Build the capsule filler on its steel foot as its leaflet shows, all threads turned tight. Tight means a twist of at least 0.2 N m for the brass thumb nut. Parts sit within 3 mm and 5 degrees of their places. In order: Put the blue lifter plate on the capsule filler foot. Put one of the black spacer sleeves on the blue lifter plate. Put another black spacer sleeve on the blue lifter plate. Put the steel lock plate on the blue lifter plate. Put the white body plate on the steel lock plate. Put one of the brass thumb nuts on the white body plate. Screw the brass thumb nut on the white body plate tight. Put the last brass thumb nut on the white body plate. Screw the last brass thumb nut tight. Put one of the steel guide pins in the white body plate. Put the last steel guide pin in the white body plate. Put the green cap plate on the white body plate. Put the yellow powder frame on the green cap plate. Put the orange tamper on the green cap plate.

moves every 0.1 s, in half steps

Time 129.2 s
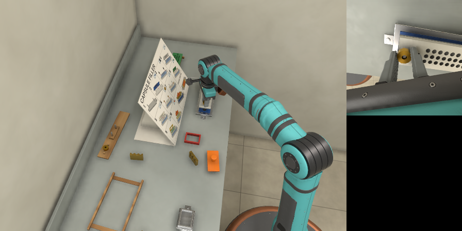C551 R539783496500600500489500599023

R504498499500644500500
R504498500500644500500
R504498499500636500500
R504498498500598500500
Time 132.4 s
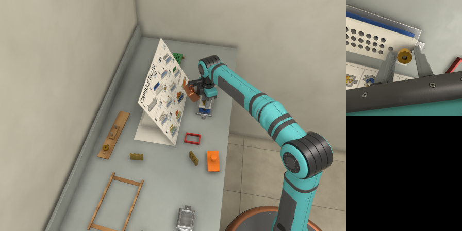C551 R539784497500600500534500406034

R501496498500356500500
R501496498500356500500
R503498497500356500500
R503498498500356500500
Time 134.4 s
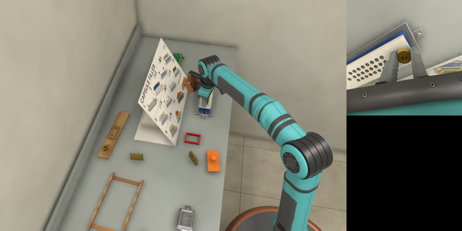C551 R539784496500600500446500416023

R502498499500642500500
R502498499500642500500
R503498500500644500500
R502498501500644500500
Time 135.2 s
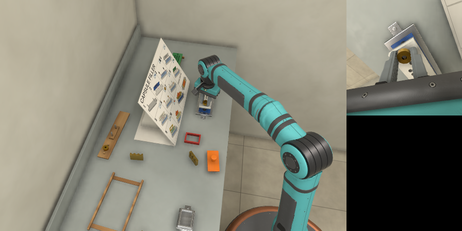C551 R539784496500600500420500560023

R503498501500644500500
R503498500500644500500
R503498500500644500500
R503498499500642500500
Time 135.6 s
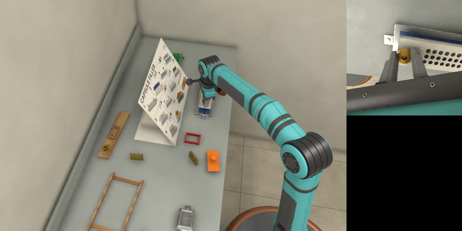C551 R539784496500600500490500600023

R504498499500642500500
R504498500500644500500
R504498499500636500500
R504498498500598500500
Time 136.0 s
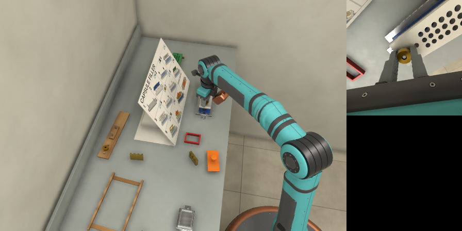C551 R539784496500600500564500577023

R503498498500554500500
hold
hold
hold
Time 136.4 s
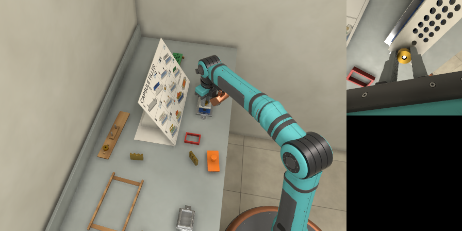C551 R539784496500600500575500566023

hold
R503498500500454500511
R503498500500410500500
R503498500500376500500
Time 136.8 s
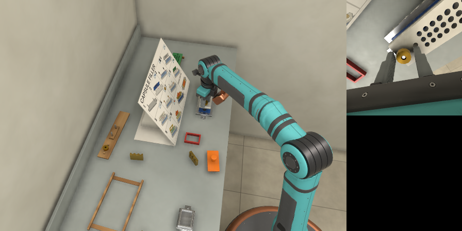C551 R539784497500600500561500579034

R502496499500366500500
R501496497500362500500
R501496498502362499500
R502498498502362500500
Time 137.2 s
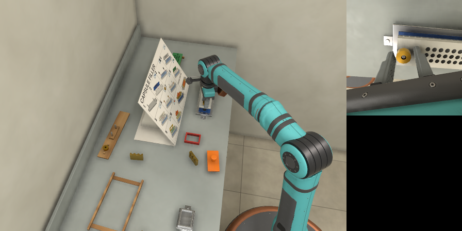C551 R539784497500600500478500597034

R502498498502362500500
R503498497500362500500
R502496497500362500500
R503496497500362500500
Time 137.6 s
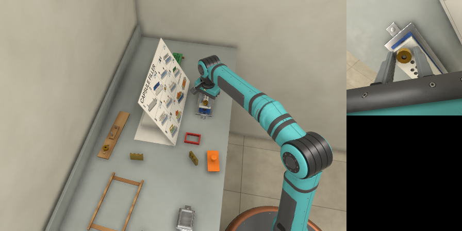C551 R539784496500600500415500552034

R502496499500362500500
R502498499500362500500
R502498500500362500500
R502498498500362502500
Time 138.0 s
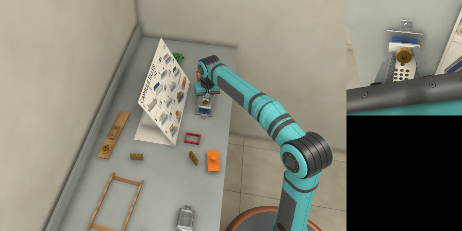C551 R539784497501600500403501476034

R502496498500362502500
R503496499500362500500
R503496499500362500500
R501498499500362500500
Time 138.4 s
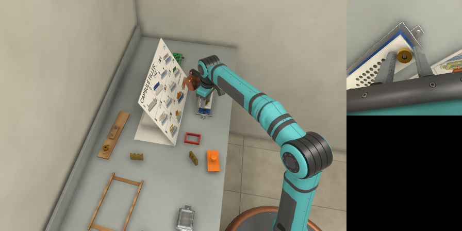C551 R539784497500600500449500414034

R502498499500362500500
R501498497500362500500
R501496498500362500500
R502496498500362500500
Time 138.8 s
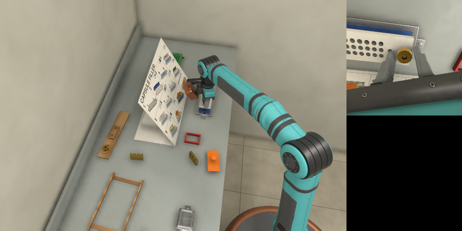C551 R539784497500600500526500403034

R502496498500362500500
R503498499500362500500
R503498499500370500479
R503498497500410500500
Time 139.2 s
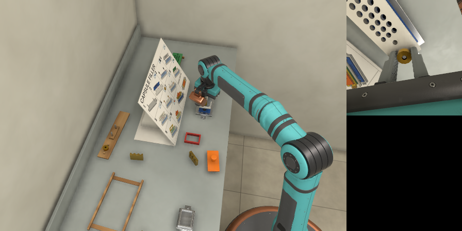C551 R539784497500600501581500442025

R502496499500462500500
R502498499500530500500
R502498499500582500500
R502498499498616501500
